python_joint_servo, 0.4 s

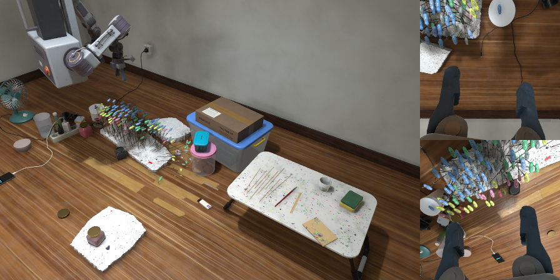R joints 122 -2 61 107 53 -22 18, 313 -5 492, 0 0 -100, 0 -100 0, 72. L joints 149 7 -16 125 -3 -23 -16, 324 310 501, 0 0 -100, 0 100 0, 72. Torso joints 40. Base. Camera -386 -1649 1306, 52 61 -60, 77 -64 2
right.servo_j([2.123, -0.031, 1.073, 1.866, 0.928, -0.388, 0.313])
right.gripper.move(0.072)
left.servo_j([2.592, 0.122, -0.287, 2.175, -0.053, -0.407, -0.287])
left.gripper.move(0.072)
torso.move(0.040)
base.move(0.000, 0.000, 0.000)

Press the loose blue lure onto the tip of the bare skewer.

right.servo_j([2.123, -0.031, 1.073, 1.864, 0.928, -0.389, 0.311])
left.servo_j([2.525, 0.147, -0.285, 2.193, -0.051, -0.319, -0.266])
left.gripper.move(0.045)
